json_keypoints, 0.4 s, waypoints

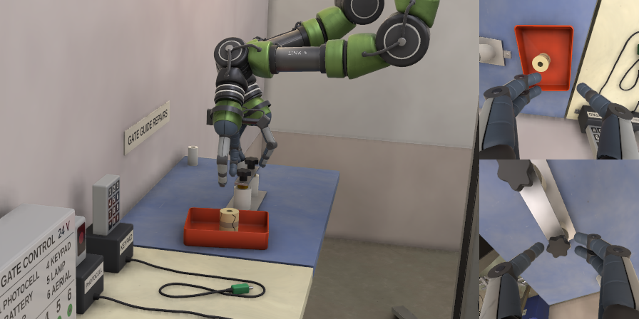R 464 -42 100, 1 0 -100, 94 -35 1, 46, tips 0 -32 145, 12 31 146, -12 32 146. L 465 270 153, 0 0 -100, -7 100 0, 55, tips 0 37 145, 12 -35 146, -12 -35 147. Base. Camera 161 1812 633, 17 -95 -27, -98 -19 4
{"right": {"points": [463.5, -41.7, 220.5, 433.3, -30.0, 100.3, 495.4, -53.1, 100.7], "thumb": [0.0, -32.1, 144.9], "index": [11.5, 30.9, 146.5], "middle": [-11.5, 31.7, 146.1]}, "left": {"points": [465.2, 270.0, 273.3, 462.8, 307.3, 153.3, 468.0, 233.0, 153.2], "thumb": [0.0, 36.6, 145.4], "index": [11.5, -35.0, 146.4], "middle": [-11.5, -35.1, 146.6]}, "base": [0.0, 0.0, 0.000]}

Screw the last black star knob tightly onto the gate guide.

{"right": {"points": [463.9, -40.7, 220.7, 441.3, -44.5, 100.8, 485.6, -37.3, 100.6], "thumb": [0.0, -21.1, 144.9], "index": [11.5, 18.6, 146.5], "middle": [-11.5, 20.7, 146.1]}, "left": {"points": [465.0, 270.1, 273.3, 462.6, 307.6, 153.4, 467.9, 232.8, 153.3], "thumb": [0.0, 36.5, 145.4], "index": [11.5, -34.7, 146.5], "middle": [-11.5, -35.1, 146.8]}, "base": [-0.1, 0.1, 0.000]}
